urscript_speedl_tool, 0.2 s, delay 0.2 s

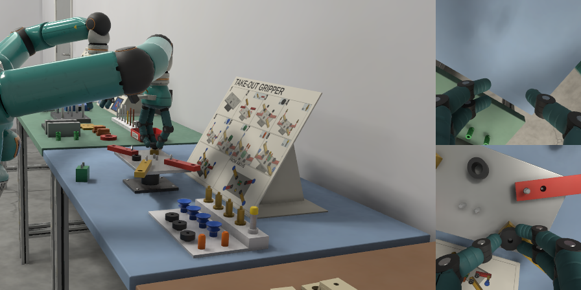R -146 267 1390, 0 100 0, -71 0 70, 16, tips 0 -17 145, 12 16 146, -12 17 146. L -353 211 1671, 0 100 0, -57 0 -82, 41, tips 0 30 145, 12 -29 146, -12 -29 146. Base. Camera 1217, 1 19 98, 100 -5 0

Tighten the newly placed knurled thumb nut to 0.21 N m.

speedl(in_tool([0.004, 0.000, 0.001, 0.00, -0.02, 2.16]), a=5) # right
rq_move(252) # right
set_thumb([0.000, 0.000, 0.000]) # right
set_index([0.000, 0.000, 0.000]) # right
set_middle([0.000, 0.000, 0.000]) # right
speedl(in_tool([0.000, 0.000, 0.000, 0.00, 0.00, 0.00]), a=5) # left
rq_move(172) # left
set_thumb([0.000, 0.000, 0.000]) # left
set_index([0.000, 0.000, 0.000]) # left
set_middle([0.000, 0.000, 0.000]) # left
set_base([0.000, 0.000, 0.00])
